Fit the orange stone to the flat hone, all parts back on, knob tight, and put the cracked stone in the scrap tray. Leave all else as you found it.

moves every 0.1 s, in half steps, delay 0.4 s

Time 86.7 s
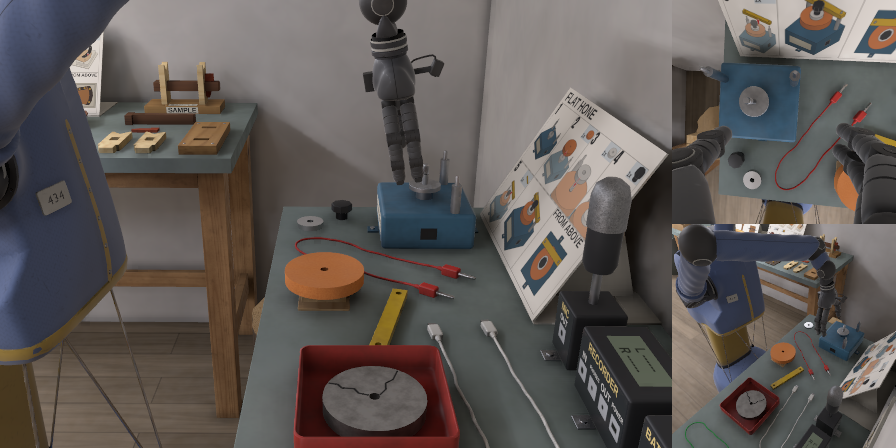C523 R529590539518598507500507400136t500420677i515578678m485578678e454485445

R476504474502500490500t500500501e480498461
R476504474501500493500e482502460
R477504473502500495500
R479504472500500496500
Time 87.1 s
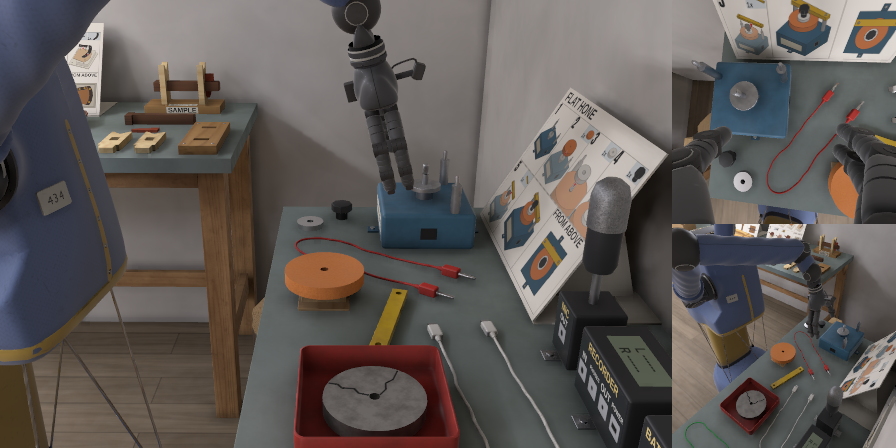C523 R525591533526596510500510401136t500420676i515578678m485578678e450485432

R477506473
R477506473
R478506475496502502500
R478506475496502505500
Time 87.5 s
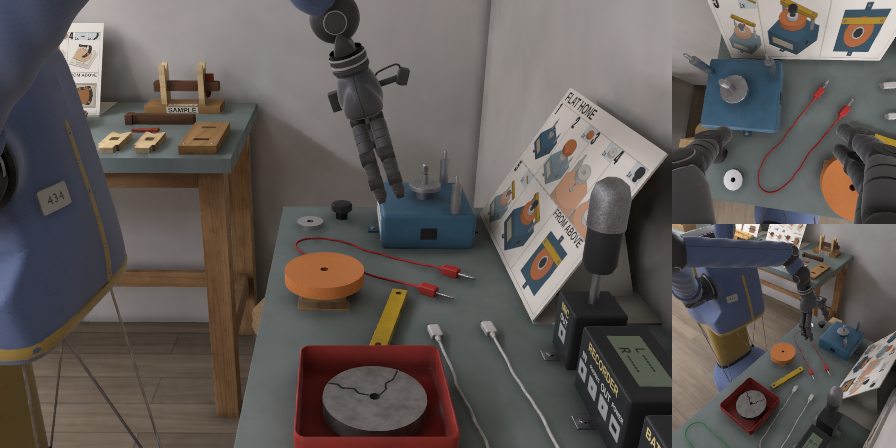C523 R519592526533594512501512401136t500420677i515578678m485578678e445485423

R478508475496500506500
R478508475497500508500
R478510475497500511500e493502490
R478510475495500512500e495500494
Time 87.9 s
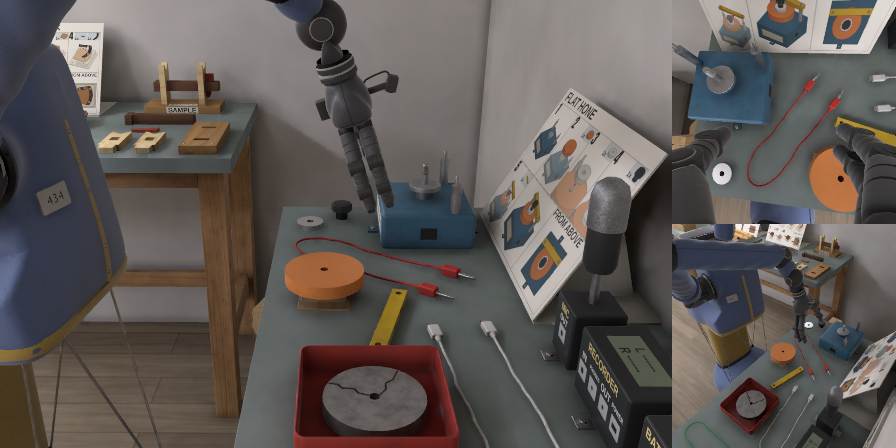C523 R515594520533594510500510401136t500420677i515578678m485578678e442486418

R479508477495500512500
R481510476495500512500
R480512474496500513500
R480510474496500513500
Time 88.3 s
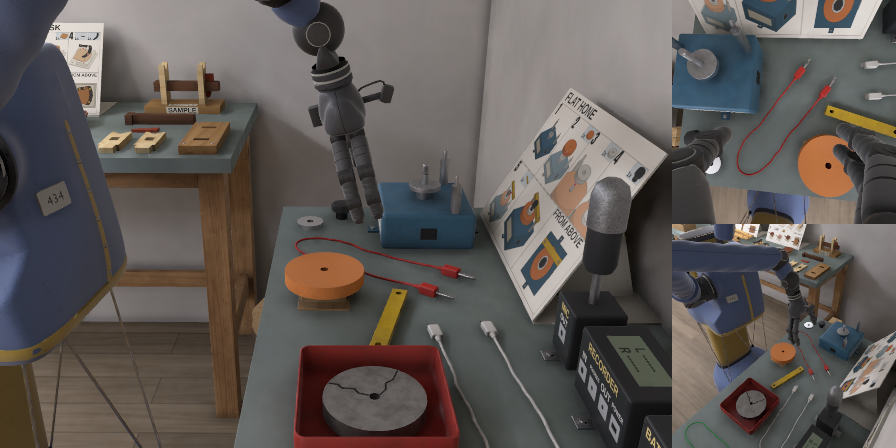C523 R510597514526596508500508400136t500420677i515578678m485578678e441486414

R481510476496500513500
R480512479496500513500
R480512479496500513500
R481512476495500512500
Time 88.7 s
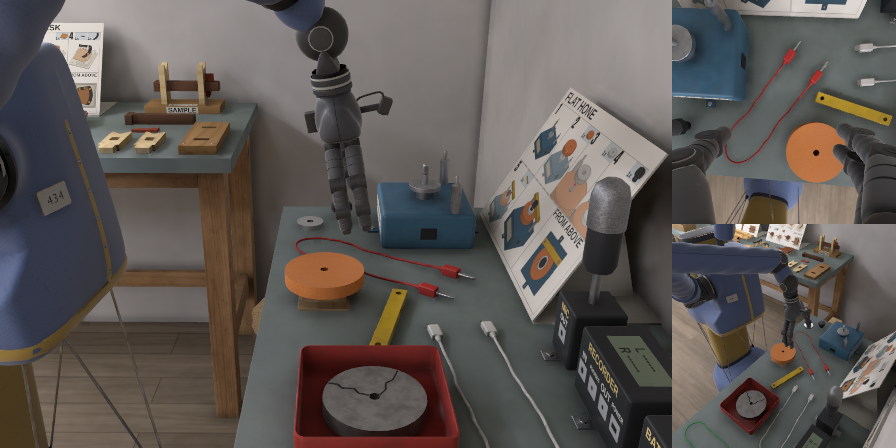C523 R506599508518598505499505400136t500420677i515578678m485578678e440487412

R480514474497500511500e497506490
R480514474498500510500
R479514477497500508500
R482516478498500505500
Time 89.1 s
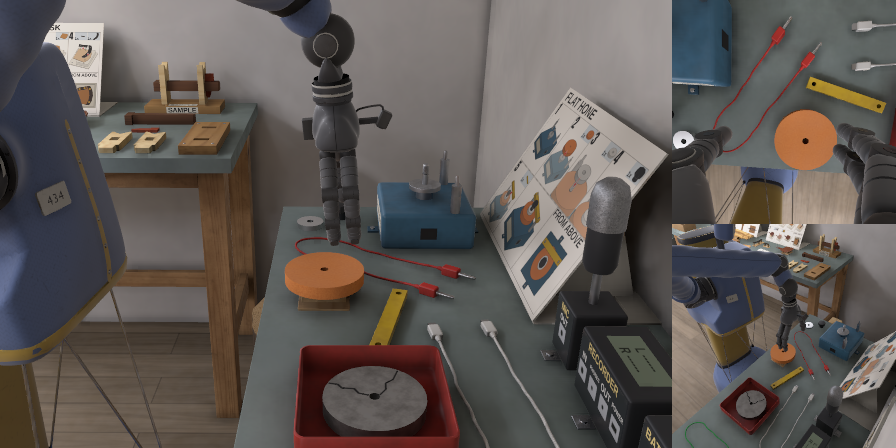C523 R502602503509600502499503400136t500420677i515578678m485578678e440488410

R482518478498500505500
R483518480
R486520487
R489520492
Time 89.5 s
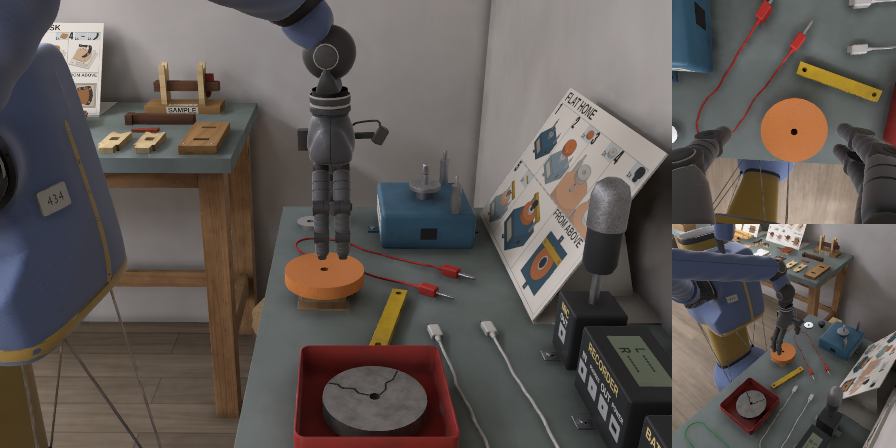C523 R498606497502600501499501400136t500420677i515578678m485578678e439489408

R495512498
hold
hold
hold
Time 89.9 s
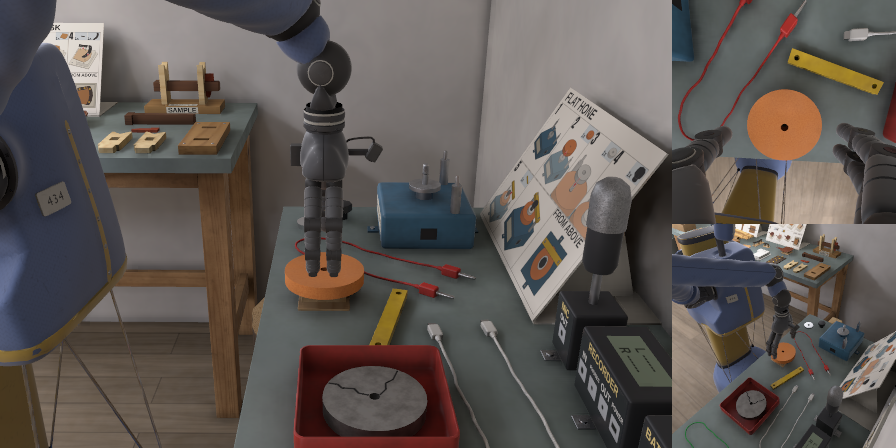C523 R495611492500600500499500400136t500420677i515578678m485578678e439492404

hold
R499512503500502500500
R497528504e515514499
R499538503e518516500
R499536503
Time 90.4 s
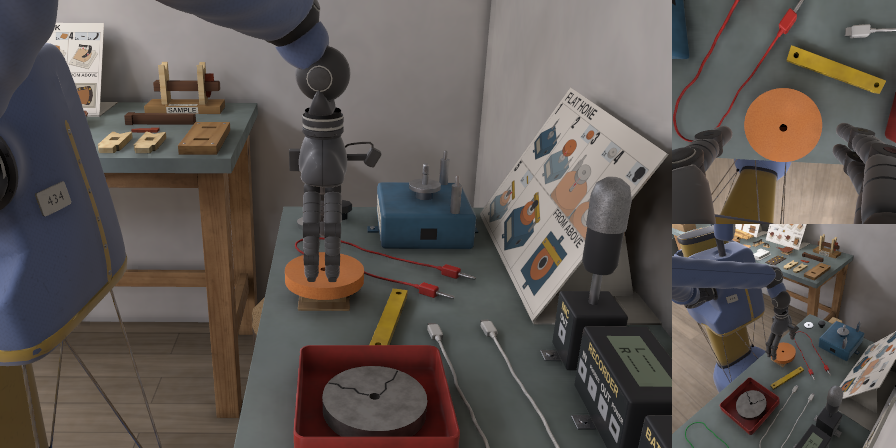C523 R494612492500600500499500400136t500420677i515578678m485578678e440493403

R496530502
R496522502
R496510502
R499502503
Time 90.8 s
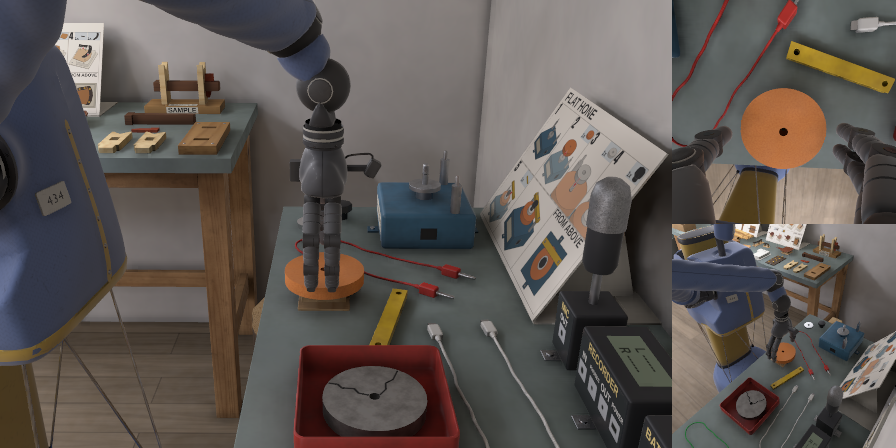C523 R494616492500600500498500400136t500420677i515578678m485578678e442495404

hold
hold
hold
Rt500505500i500496500m500495500
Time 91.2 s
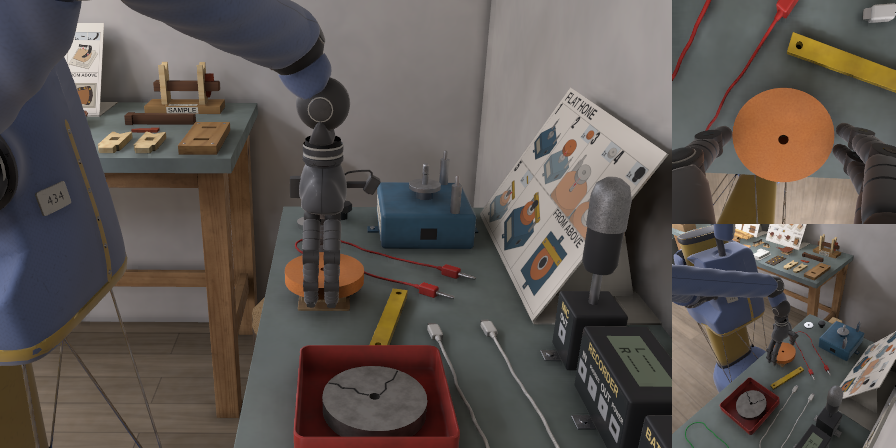C523 R494623492499600500498500400136t500420677i515578678m485578678e445498403

hold
Ri500496500m500495500
Rt500502500i500496500m500495500
Ri500496500m500495500
Rt500502500i500496500m500495500
Rt500503500i500496500m500495500
Rt500503500i500496500m500495500
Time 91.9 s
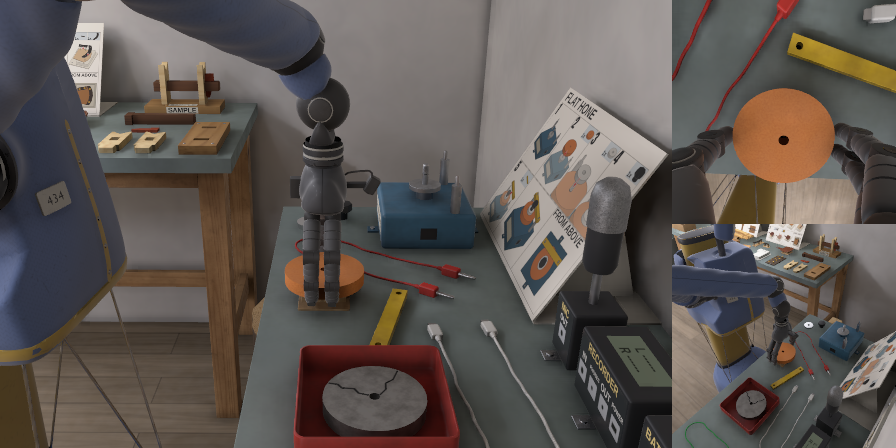C523 R494623492500600500498500400127t500425677i515574678m485573678e445498403

Rt500498500i500496500m500495500
Ri500495500m500499500
Rt500505500i500497500m500496500
Rt500517501i500489501m500488501
Rt500528501i500482501m500480501
R499496503t500529501i500478501m500477501
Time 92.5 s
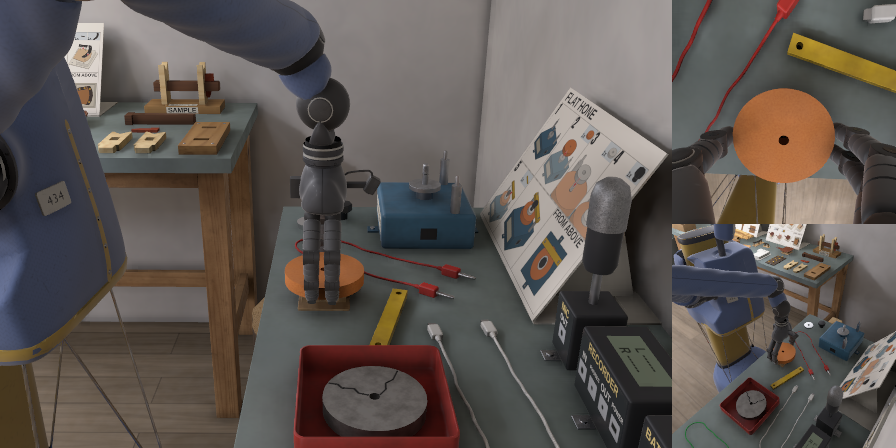C523 R494623492500600500498500400119t500426677i515569678m485567678e445498403

Rt500530500i500476500m500475500
R499494503
R499486503
R499476503
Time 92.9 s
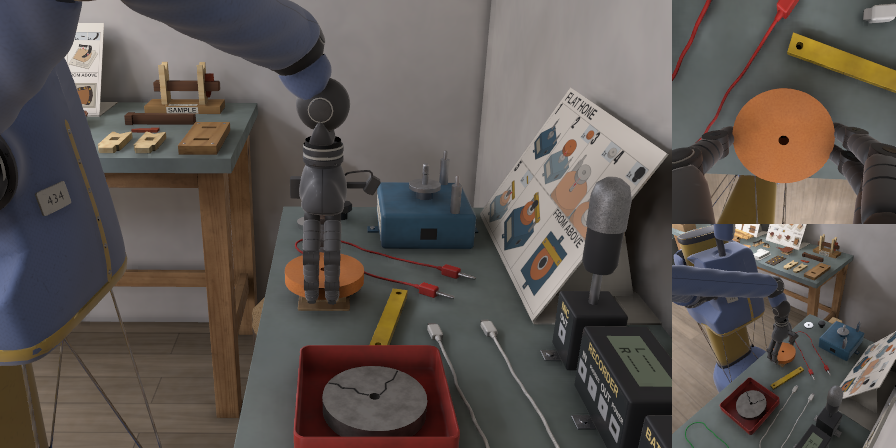C523 R494623492500600500498500400116t500428677i515567678m485566678e445498404

R496472502
R496470502
R499478503
hold
R499496503
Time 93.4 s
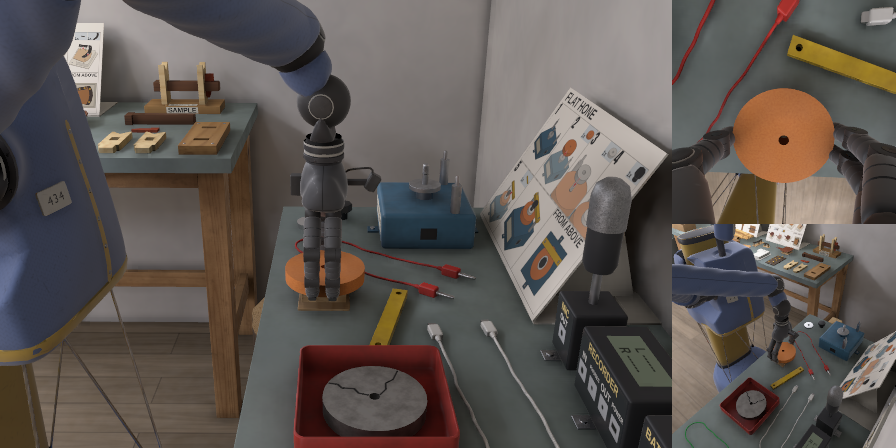C523 R495621492500600500498500400115t500429677i515566678m485565678e444497403

hold
R497492504
R505478513
R515462526501500497500
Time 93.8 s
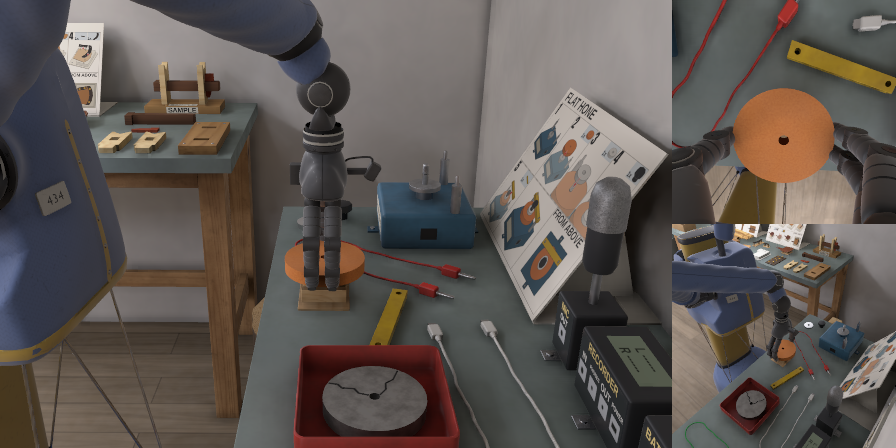C523 R495618492500600500498500400115t500429677i515566678m485565678e442495403

R530446545502500490500e498476532
R541438562503500483500e498470539
R546436573504500473500e497474533
R549436574508500467500e496480522
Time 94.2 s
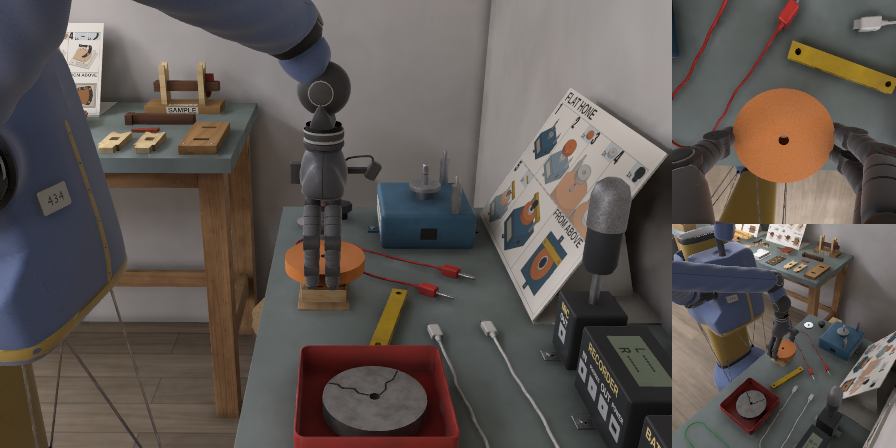C523 R495617493500600500498500400115t500429677i515566678m485565678e443495404

R550438576510500468500e498484521
R552444579511500469500e505488527
R555452582510500479500e518492540
R559456584506500495500e531494561
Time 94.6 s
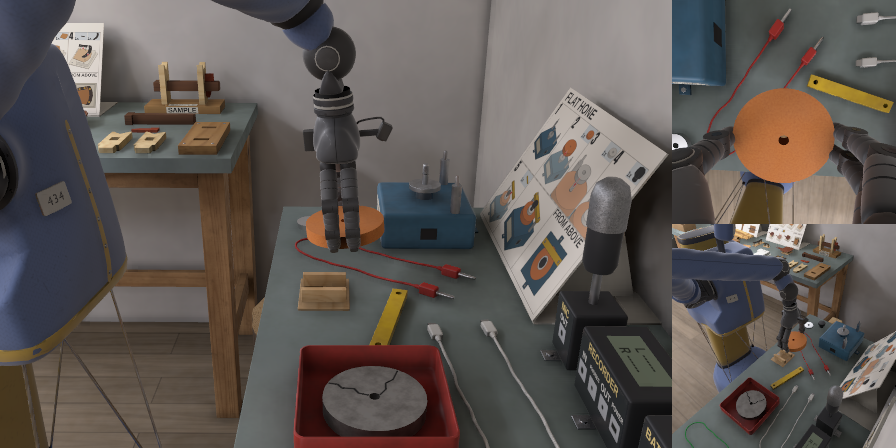C523 R504605505512599502498502400115t500429677i515566678m485565678e442489412

R562466587499500512500e546498591
R565476588496500522500
R561484584492498529500e566520628
R555488573490500530500e561526637
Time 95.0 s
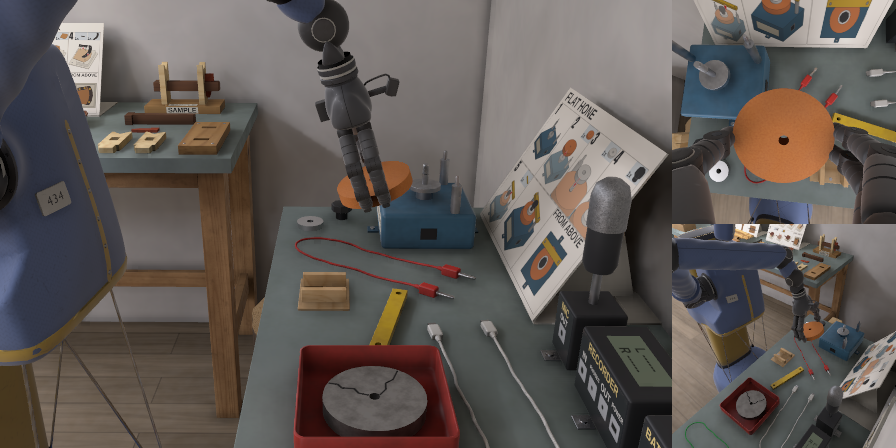C523 R516594522531595509499510400115t500429677i515566678m485565678e443485420

R551492573490500525500e550522645
R549496574491500518500e534518646
R541504562495500512500e524520622
R524516537e519522564
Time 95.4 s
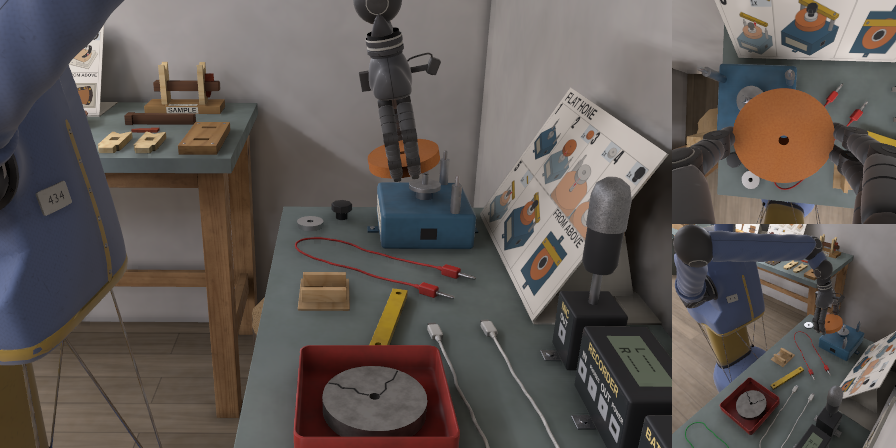C523 R530589540516599506499506400115t500429677i515566678m485565678e455486445

R508518512e516518519
Re510510502
R496498497
hold
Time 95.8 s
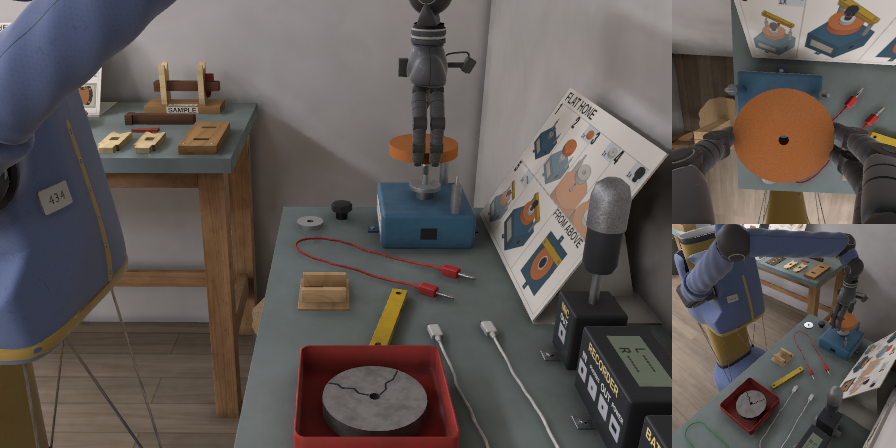C523 R541589554499600500498500400115t500429677i515566678m485565678e463490475

hold
hold
hold
hold
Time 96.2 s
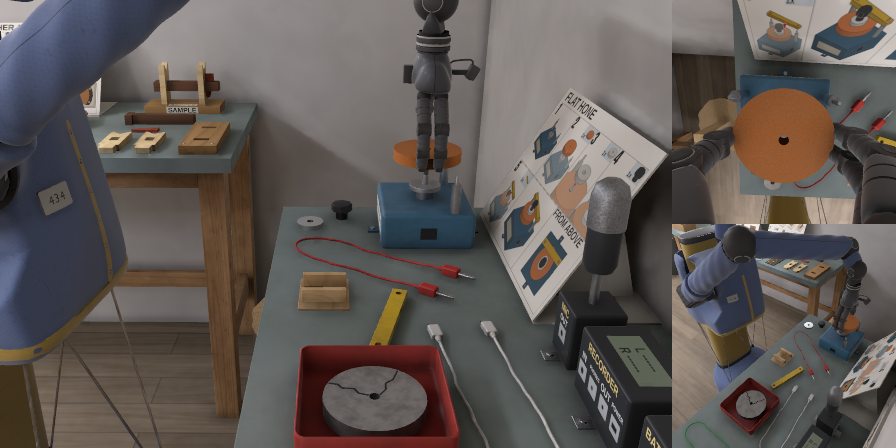C523 R542592556500600500498500400115t500429677i515566678m485565678e464492476

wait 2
R497496504
R497498504
R497502504
R498506501
R498508501
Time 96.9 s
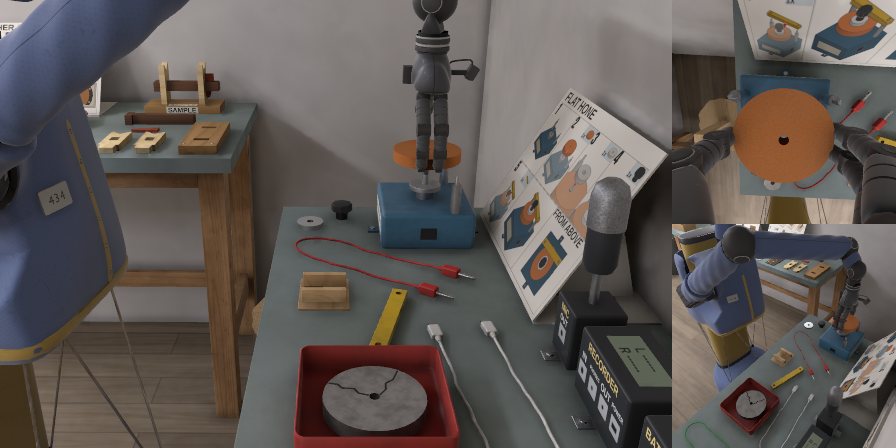C523 R542593556500600500498500400115t500429677i515566678m485565678e464492476

R498510501
R496504502
hold
hold
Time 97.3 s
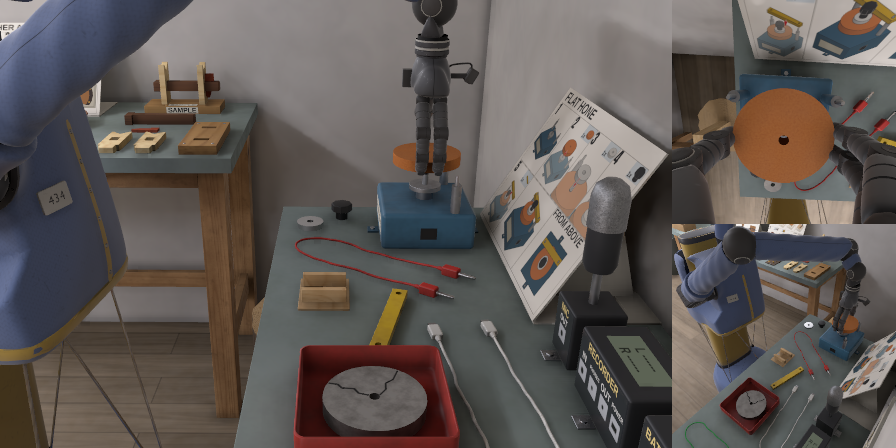C523 R542595556500600500498500400115t500429677i515566678m485565678e465493476

hold
hold
R498506501
R498518501
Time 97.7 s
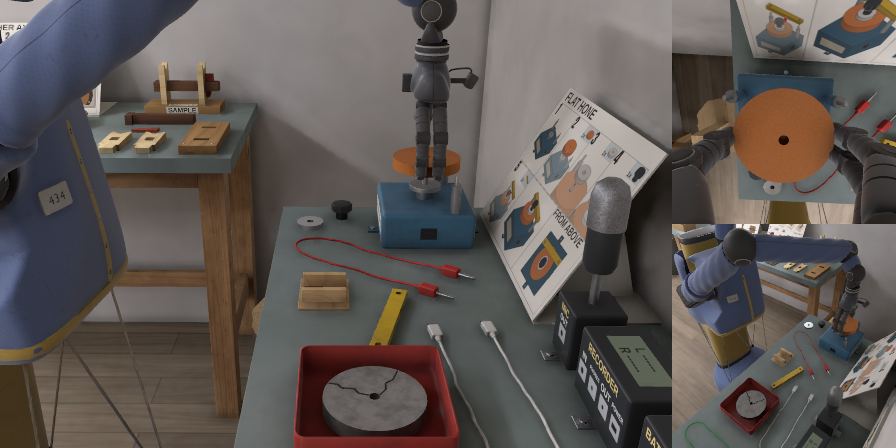C523 R542596556500600500498500400115t500429677i515566678m485565678e466494475

R498524501
R499522503
R496522502
R496518502
R496508502
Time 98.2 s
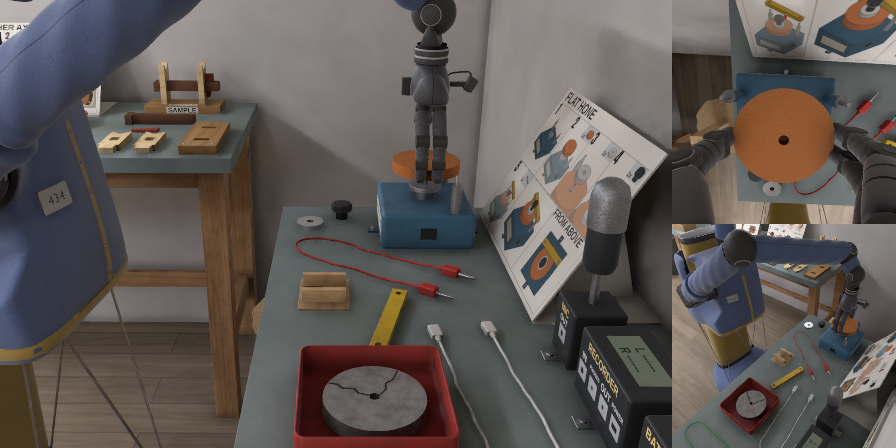C523 R542599556500600500498500400115t500429677i515566678m485565678e467495475

hold
hold
R499496503
hold
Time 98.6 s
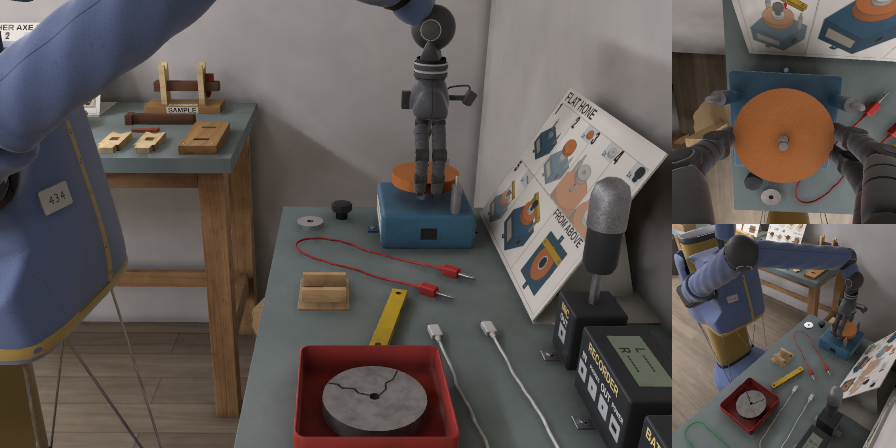C523 R542605556500600500498500400115t500429677i515566678m485565678e469498474

hold
hold
R498498501t500515501i500488501m500488501
R498496501t500501500i500500501m500500501
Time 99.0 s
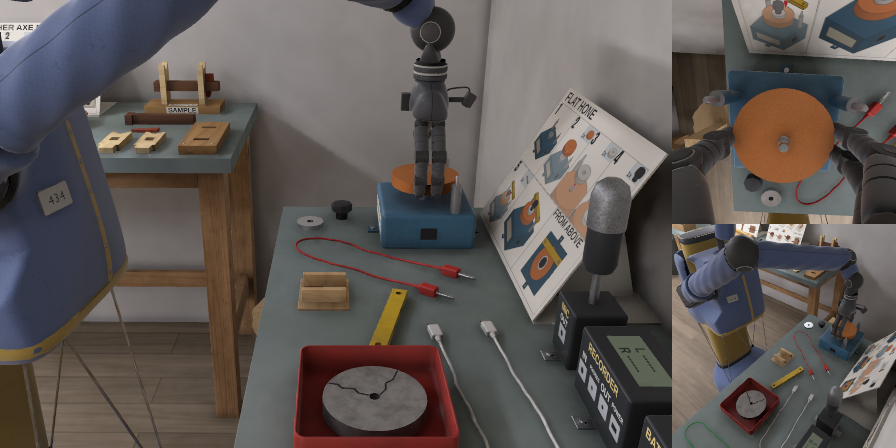C523 R542605556500600500498500400115t500429677i515566678m485565678e469498474

Rt500499500i500502500m500502500
Rt500498500i500503500m500503500
R498494501t500497500i500503500m500503500
R498492501t500493500i500508500m500509500
R496482502t500494500i500507500m500508500
R496470502t500498500
R499464503
R499468503498500501500t500502500
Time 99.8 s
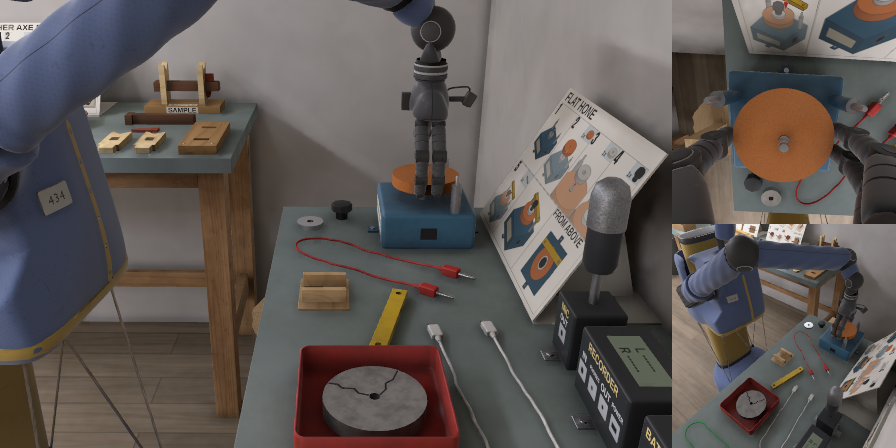C523 R542604556500600500498500400121t500425677i515570678m485569678e469498474

R498480501
Rt500501500
R498498501
hold
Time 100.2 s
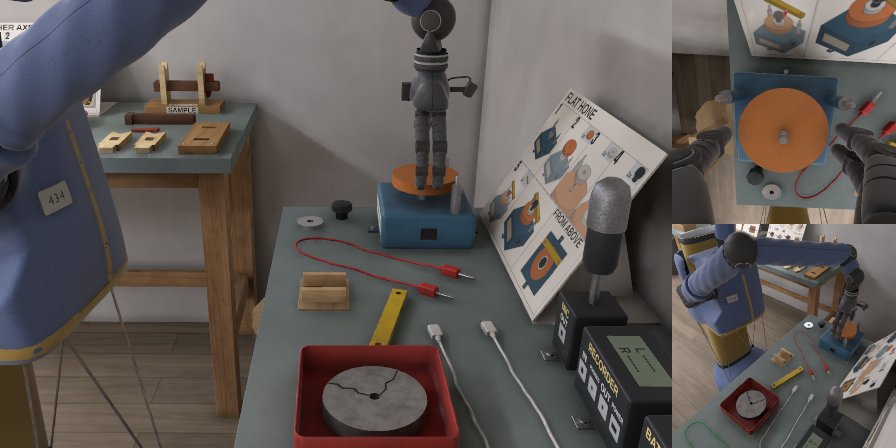C523 R542599556500600500498500400133t500421677i515576678m485576678e467495474

R495496503t500504500i500497500m500497500
R484486504t500512500i500489500m500489500
R473476505m500489500
R458480506t500509500i500489500m500489500
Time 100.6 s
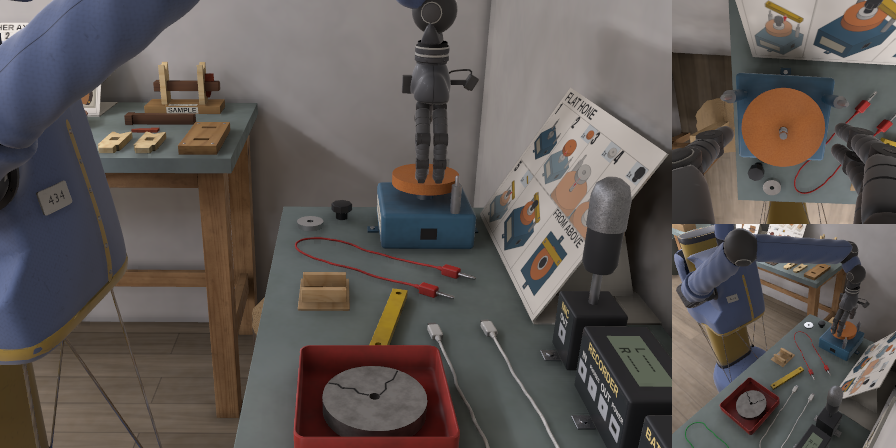C523 R542597556500600500498500400132t500422677i515576678m485576678e466494476

R446494508t500505500i500489500m500489500
R441506508t500504500i500489500m500489500
R444510509t500505500i500489500m500489500
R444512509t500507500i500489500m500488500
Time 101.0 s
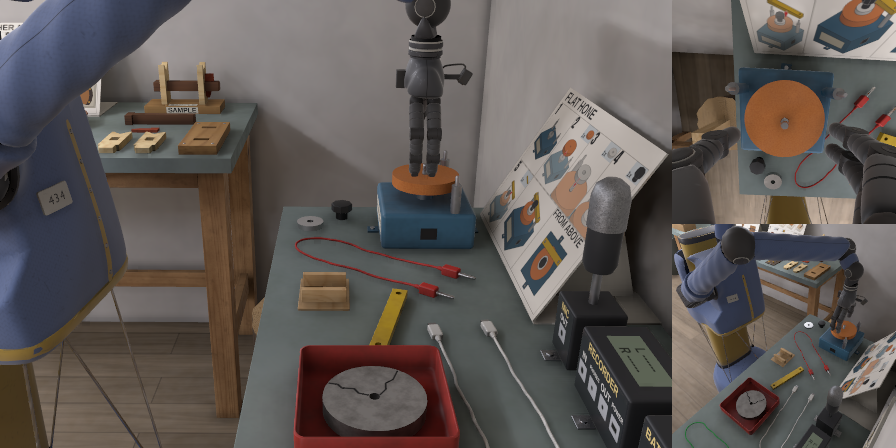C523 R538594557500600500498500400112t500433677i515567678m485567678e465493475

R444514509t500508500i500488496m500488496
R444516509t500509500i500488492m500488491
R446518508t500509500i500489488m500490488e501504484
R446520508t500509499i500495493m500495493e502504486
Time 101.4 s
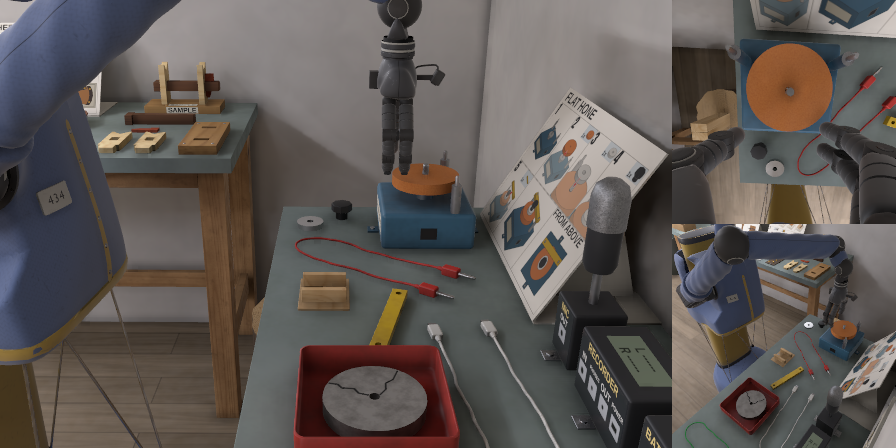C523 R526596558500600500498500400094t500438677i515554678m485554678e463491469

R446520508t500512491i500498495m500498496
R447522507t500509492i500500499
R447524507t500505501i500496498m500496498
R448524508t500498501i500500499m500500499
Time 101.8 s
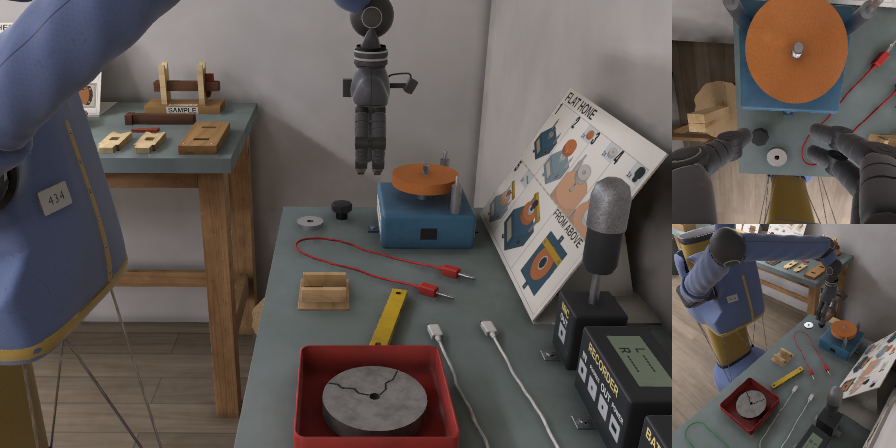C523 R514600559500600500498500400069t500448677i515539669m485539668e463491464

R448526508t500502495i500501500m500501500
R450528508t500506494i500498499m500498499
R452532507t500501495i500501500m500501500
R454534508t500500497
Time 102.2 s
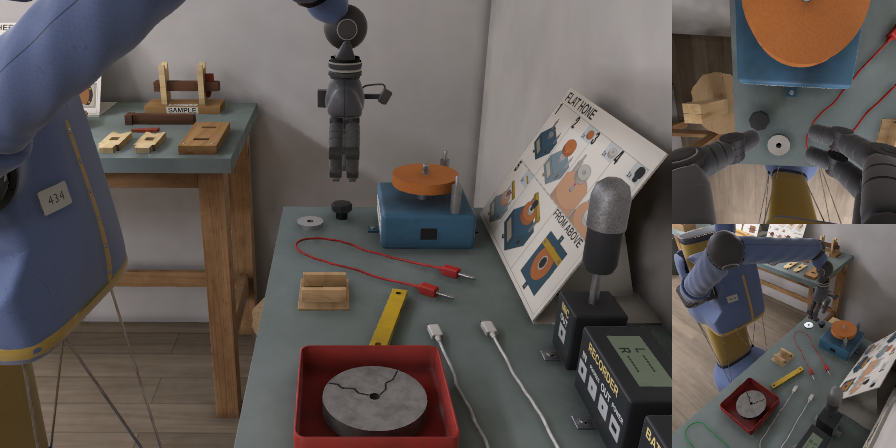C523 R503605560500600500498500400057t500458672i515537666m485537666e464492461

R461536507
R471538506
R482536505e513518504
R490522503
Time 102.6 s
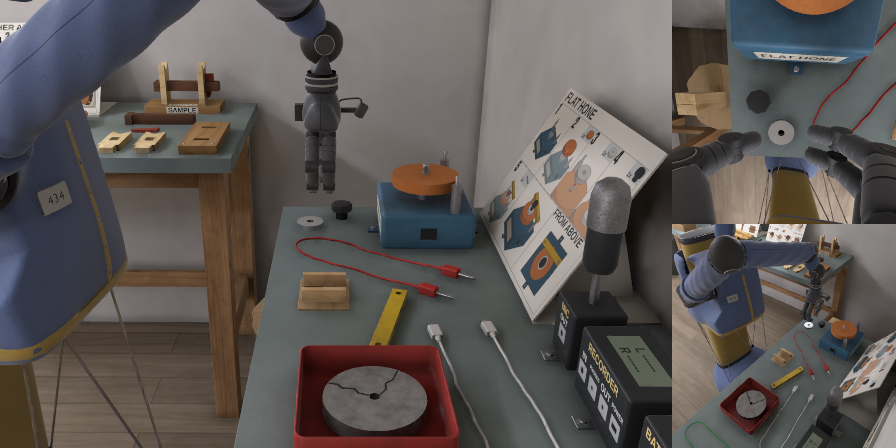C523 R492612561500600500498500400054t500461666i515537666m485537665e466495460

hold
hold
hold
hold
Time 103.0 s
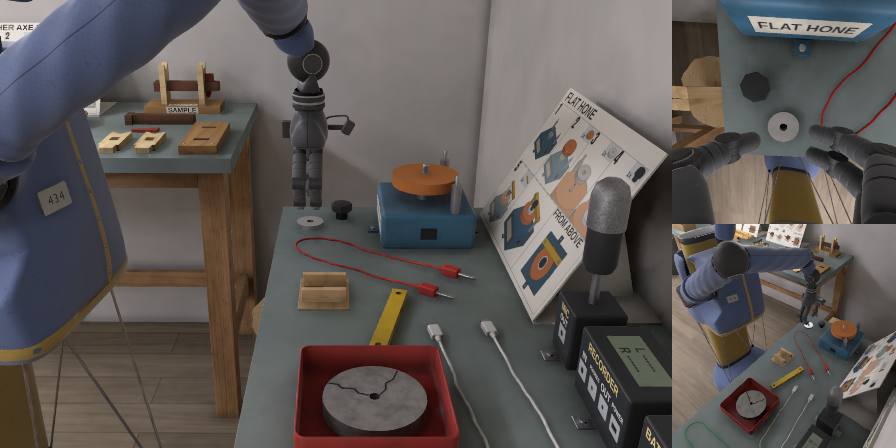C523 R487620562500600500498500400055t500460664i515538666m485538666e469499460

R499514503
R499530503500498500500
R499540503
R496540502
R496532502
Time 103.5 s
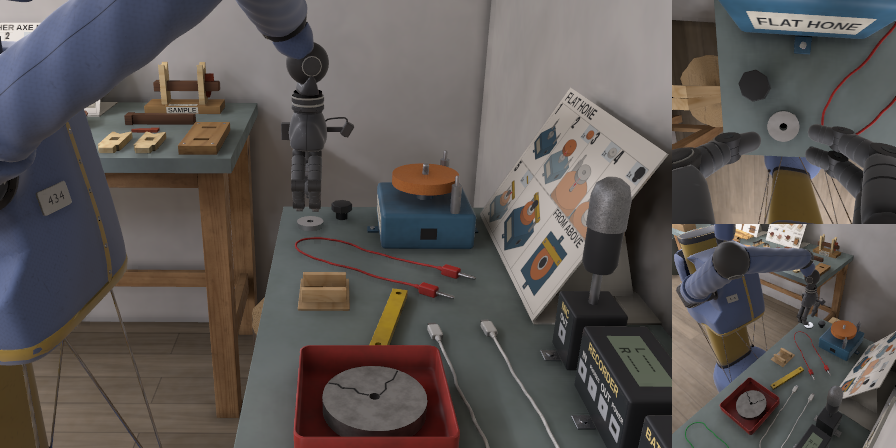C523 R487621562500600500498500400055t500460664i515538666m485538666e469499460

R498522501
R498512501
hold
hold
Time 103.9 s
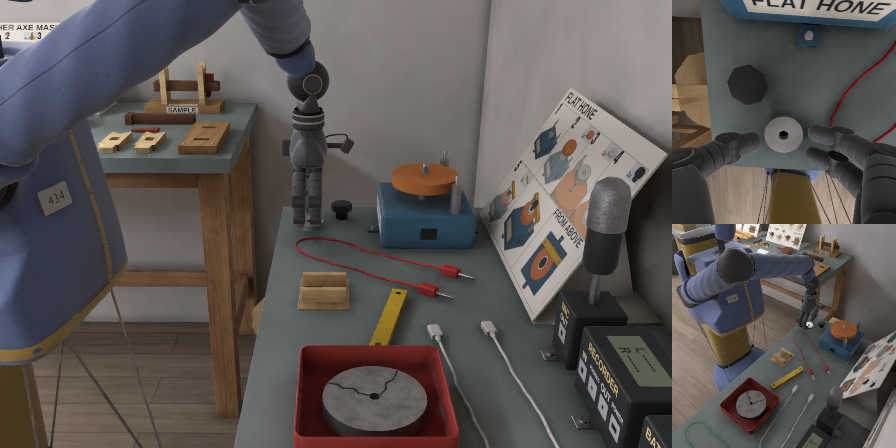C523 R487629562499600500499500400055t500460664i515538666m485538666e473504462

hold
hold
R499502503t500504494i500495494m500495494
R499506503
R499508503t500504495
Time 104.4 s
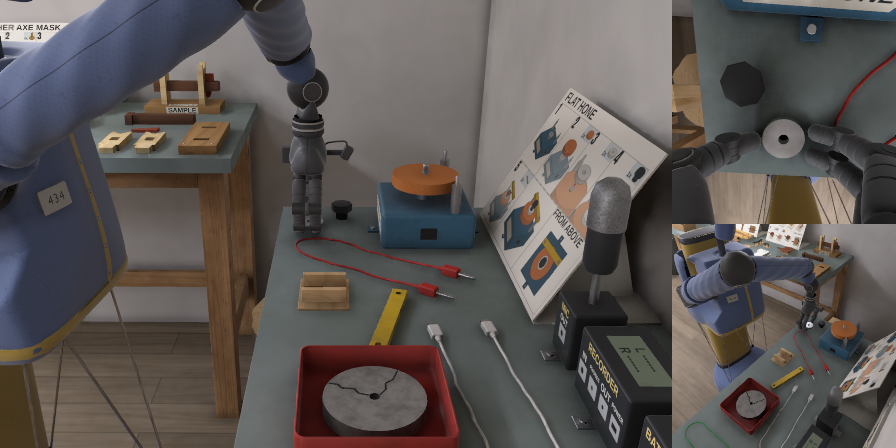C523 R487632562499600500499500400055t500461664i515538666m485538666e474506462

R499506503i500496499m500497499
R498506501t500501501i500495500m500495500
R498506501t500496505i500499500
R499506503t500497504m500499500
R499506503500500500500t500504501i500497499m500498499
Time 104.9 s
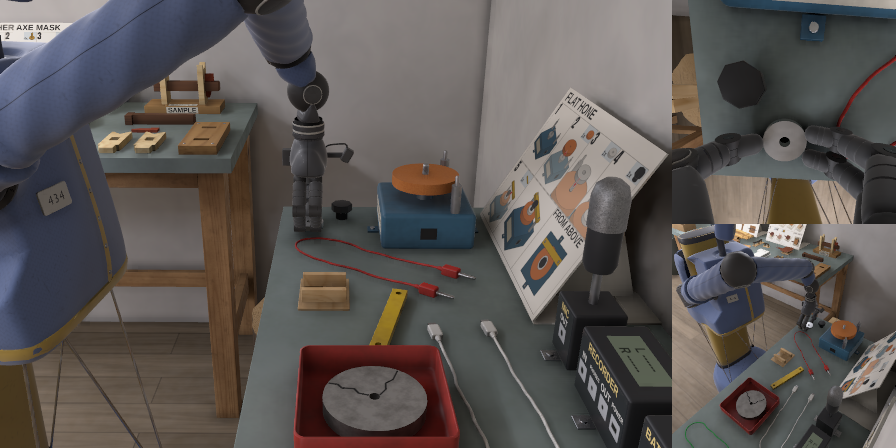C523 R487633562499600500499500400046t500465658i515533660m485533660e475507462

Rt500510498i500492497m500493497
Rt500514496i500488496m500490496
Ri500489496
R497502499t500514494i500487496m500488496
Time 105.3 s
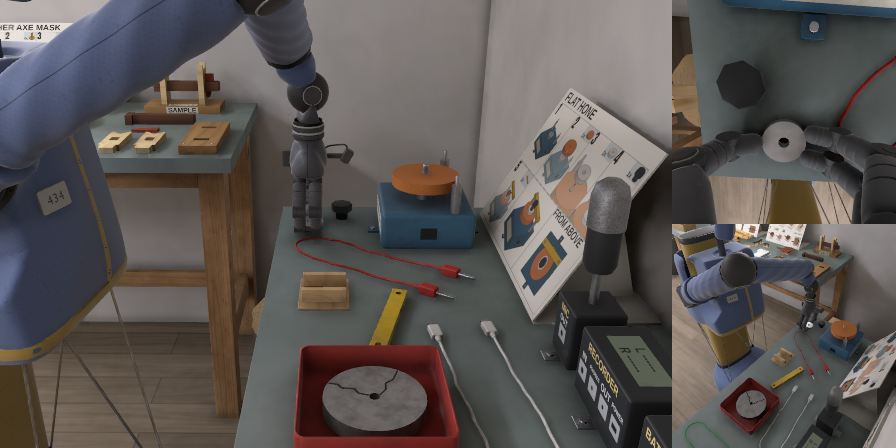C523 R487634562500600500499500400045t500464660i515532660m485531660e475507462

R497486499
R502462499
R516434501e475462495
R534418501e470454495
R555418497
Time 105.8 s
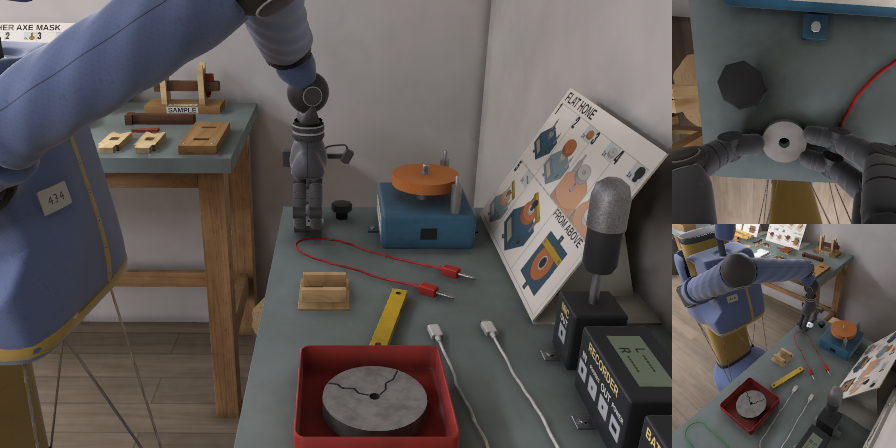C523 R487634562500600501499501400042t500466659i515531659m485529660e475508462

R572422495
R584430493
R588436493
R592444491t500515493i500488497m500491497
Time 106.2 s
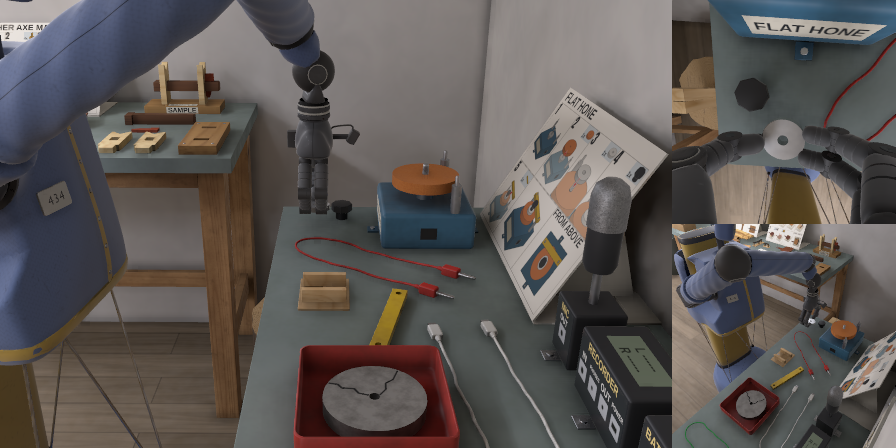C523 R491622562500600500499500400041t500466660i515530660m485528659e470500460

R595448492
R597454491e492488542
R595460492
R588470493
